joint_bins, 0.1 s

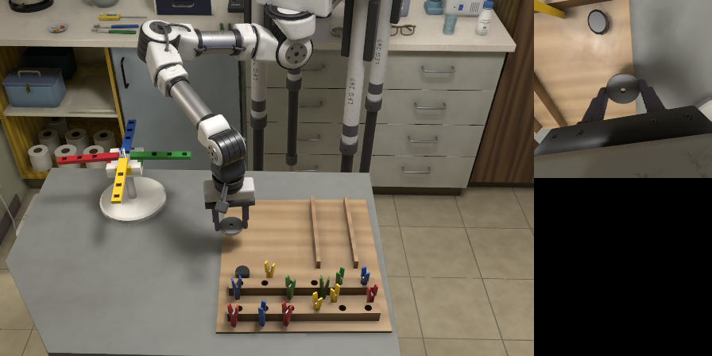R joints 45 104 -101 110 -80 76 29, 707 70 79, -1 0 -100, 54 -84 0, 54. Torso joints 677. Base. Camera 1532 569 1030, -69 -34 -64, -44 90 0

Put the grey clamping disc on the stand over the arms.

139 131 132 130 132 131 119 117 128 128 128 128
